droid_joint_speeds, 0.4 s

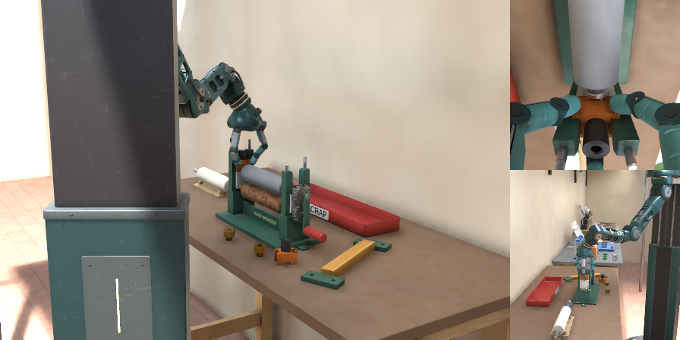R joints 18 40 63 -35 -87 -110, 578 -224 170, 7 4 -100, 0 100 4, 40, tips 0 -26 151, 22 13 151, -29 17 156. Torso joints 782. Base. Camera -1206 -201 574, 97 -3 -24, -3 -100 1

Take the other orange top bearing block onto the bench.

[0.00, 0.03, 0.25, 0.00, -0.23, -0.16, 0.83, 0.000, 0.000, 0.000, 0.000, 0.000, 0.000, 0.000, 0.000, 0.000, 0.000, 0.000, 0.000, 0.000]
